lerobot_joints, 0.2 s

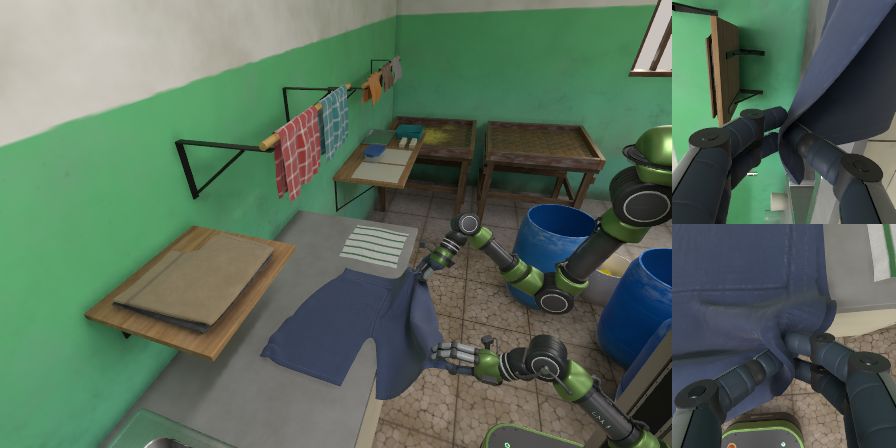R joints 9 8 120 45 -99 89, 582 -211 1019, 52 0 -85, -1 -100 0, 0, tips 0 -7 142, 12 9 145, -12 8 145. L joints -23 -22 142 -16 -78 20, 492 138 1082, 100 -1 -9, -9 0 -100, 0, tips 0 6 146, 12 -6 147, -12 -7 147. Torso joints 657. Base. Camera 516 698 1838, 31 -77 -56, -94 -34 -5
{"right_j1.pos": 9.1, "right_j2.pos": 7.9, "right_j3.pos": 119.7, "right_j4.pos": 44.8, "right_j5.pos": -99.0, "right_j6.pos": 88.6, "right_grip.pos": 0, "right_thumb_x.pos": 0.0, "right_thumb_y.pos": -7.2, "right_thumb_z.pos": 142.3, "right_index_x.pos": 11.5, "right_index_y.pos": 8.9, "right_index_z.pos": 145.2, "right_middle_x.pos": -11.5, "right_middle_y.pos": 8.5, "right_middle_z.pos": 144.8, "left_j1.pos": -23.2, "left_j2.pos": -22.5, "left_j3.pos": 142.2, "left_j4.pos": -16.2, "left_j5.pos": -77.6, "left_j6.pos": 20.3, "left_grip.pos": 0, "left_thumb_x.pos": 0.0, "left_thumb_y.pos": 6.2, "left_thumb_z.pos": 146.0, "left_index_x.pos": 11.5, "left_index_y.pos": -5.8, "left_index_z.pos": 147.4, "left_middle_x.pos": -11.5, "left_middle_y.pos": -7.1, "left_middle_z.pos": 147.5, "t1.pos": 657.1, "forward.pos": 0.0, "left.pos": 0.0, "turn_left.pos": 0.0}

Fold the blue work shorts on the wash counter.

{"right_j1.pos": 9.1, "right_j2.pos": 7.8, "right_j3.pos": 119.9, "right_j4.pos": 44.8, "right_j5.pos": -99.1, "right_j6.pos": 88.6, "right_grip.pos": 0, "right_thumb_x.pos": 0.0, "right_thumb_y.pos": 4.2, "right_thumb_z.pos": 137.1, "right_index_x.pos": 11.5, "right_index_y.pos": -0.8, "right_index_z.pos": 140.5, "right_middle_x.pos": -11.5, "right_middle_y.pos": -1.4, "right_middle_z.pos": 140.6, "left_j1.pos": -23.3, "left_j2.pos": -22.6, "left_j3.pos": 142.4, "left_j4.pos": -16.3, "left_j5.pos": -77.6, "left_j6.pos": 20.3, "left_grip.pos": 0, "left_thumb_x.pos": 0.0, "left_thumb_y.pos": -14.7, "left_thumb_z.pos": 134.7, "left_index_x.pos": 11.5, "left_index_y.pos": 9.8, "left_index_z.pos": 139.6, "left_middle_x.pos": -11.5, "left_middle_y.pos": 10.9, "left_middle_z.pos": 138.5, "t1.pos": 657.1, "forward.pos": -0.4, "left.pos": 0.0, "turn_left.pos": 0.0}
